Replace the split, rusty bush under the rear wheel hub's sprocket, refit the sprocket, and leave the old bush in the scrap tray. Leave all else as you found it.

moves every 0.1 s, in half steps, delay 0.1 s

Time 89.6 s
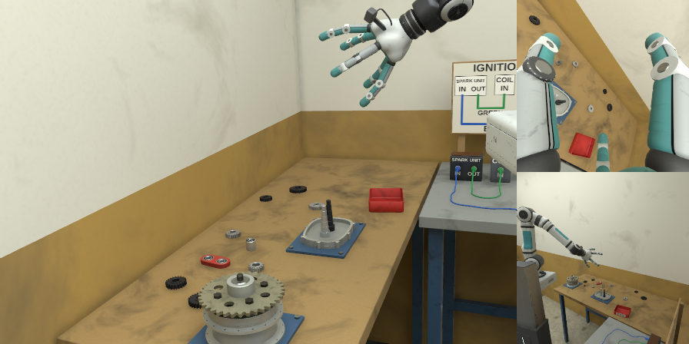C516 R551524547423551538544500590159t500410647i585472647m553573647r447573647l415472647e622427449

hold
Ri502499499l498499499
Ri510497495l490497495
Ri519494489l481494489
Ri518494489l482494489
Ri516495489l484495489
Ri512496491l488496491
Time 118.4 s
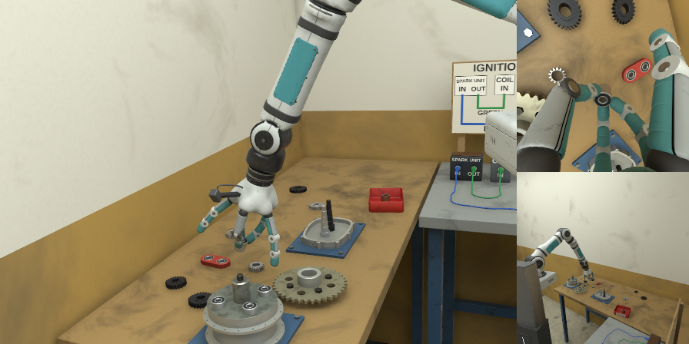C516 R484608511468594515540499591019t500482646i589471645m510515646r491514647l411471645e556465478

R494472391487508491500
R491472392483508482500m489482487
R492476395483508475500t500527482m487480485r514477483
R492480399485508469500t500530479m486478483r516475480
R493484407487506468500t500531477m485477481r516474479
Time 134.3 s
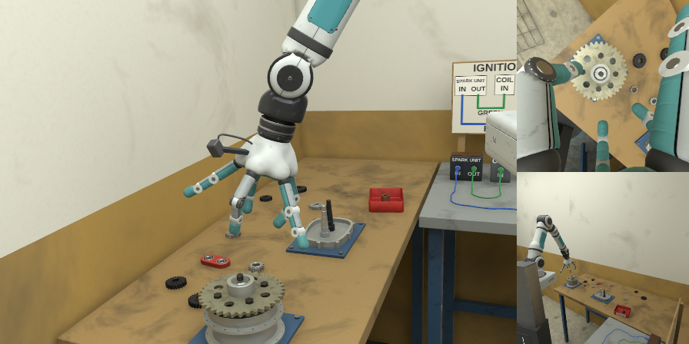C516 R492577459467594503546513588093t500446646i611464631m531544646r468544647l388464630e577439452

done
